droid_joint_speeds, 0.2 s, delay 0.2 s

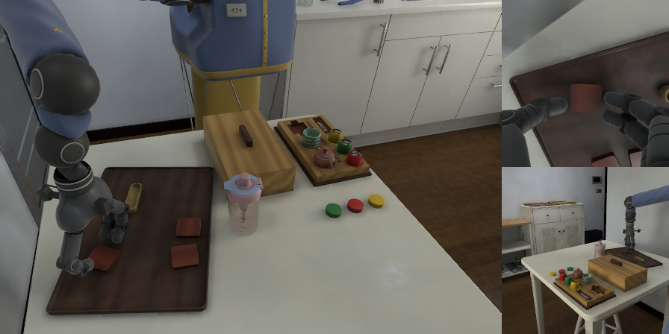R joints 116 49 -132 78 -71 20 -27, 851 -567 34, 1 0 -100, -81 59 0, 53, tips 0 -39 163, 15 37 165, -15 37 165. Torso joints 503. Camera 1389 -462 636, -73 29 -62, 34 94 3

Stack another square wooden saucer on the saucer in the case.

[-0.05, 0.01, 0.01, 0.02, 0.04, -0.04, 0.03, 0.65, 0.000, 0.000, 0.000, 0.000, 0.000, 0.000, 0.000, 0.000, 0.000, 0.000]
